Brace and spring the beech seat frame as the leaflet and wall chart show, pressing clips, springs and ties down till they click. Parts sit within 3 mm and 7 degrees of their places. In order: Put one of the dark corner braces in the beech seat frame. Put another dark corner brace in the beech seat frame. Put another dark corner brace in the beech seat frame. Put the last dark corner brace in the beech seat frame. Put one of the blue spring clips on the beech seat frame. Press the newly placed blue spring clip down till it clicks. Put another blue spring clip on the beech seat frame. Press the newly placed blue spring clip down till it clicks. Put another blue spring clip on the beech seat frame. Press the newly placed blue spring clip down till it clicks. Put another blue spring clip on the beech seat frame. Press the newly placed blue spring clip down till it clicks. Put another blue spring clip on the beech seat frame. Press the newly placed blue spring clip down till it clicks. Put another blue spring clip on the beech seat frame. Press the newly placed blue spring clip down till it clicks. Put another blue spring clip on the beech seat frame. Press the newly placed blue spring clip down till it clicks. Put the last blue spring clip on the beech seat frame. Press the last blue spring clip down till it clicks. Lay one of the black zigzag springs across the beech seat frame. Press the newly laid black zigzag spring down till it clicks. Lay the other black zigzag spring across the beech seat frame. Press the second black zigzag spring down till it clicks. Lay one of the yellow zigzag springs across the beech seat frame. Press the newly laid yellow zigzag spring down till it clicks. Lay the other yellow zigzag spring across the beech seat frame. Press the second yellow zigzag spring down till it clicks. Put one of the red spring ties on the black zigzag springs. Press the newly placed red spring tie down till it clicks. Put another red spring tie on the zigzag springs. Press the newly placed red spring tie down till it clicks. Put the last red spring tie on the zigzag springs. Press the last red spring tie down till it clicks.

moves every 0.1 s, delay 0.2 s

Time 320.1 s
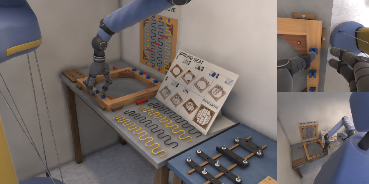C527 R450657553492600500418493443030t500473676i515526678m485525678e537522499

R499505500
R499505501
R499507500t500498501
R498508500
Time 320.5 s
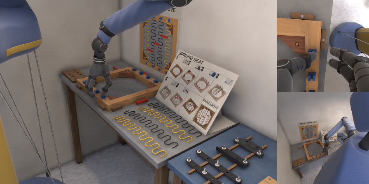C527 R450659553492600500418493443028t500475675i515526678m485525678e537523500

Rt500496503
R498503499t500494503
R498496499t500493504
R498492499
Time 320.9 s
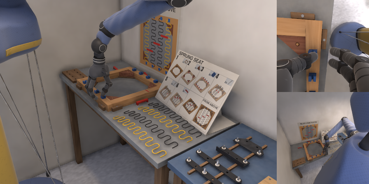C527 R450659553493600500418494443027t500476675i515526678m485525678e537524500

R499493500t500494502
hold
R499499500500500500500
Rt500498500
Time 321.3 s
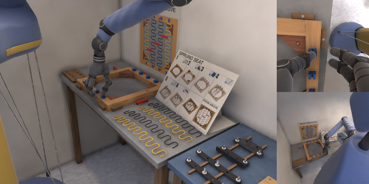C527 R450657553492600499418493443032t500472678i515526678m485525678e537523500

R499495499t500492500i500506500m500507500
R499486499t500486499i500511500m500512500
R503479496t500491499
R512479488500500499500t500498499e502481468
R523484480i500503500
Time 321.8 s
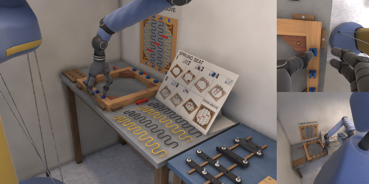C527 R450653553492600500418493443050t500461677i515533678m485533678e538520497

R534492472500500499500
R542497467500500498500
R543499464
R543499465499499498500
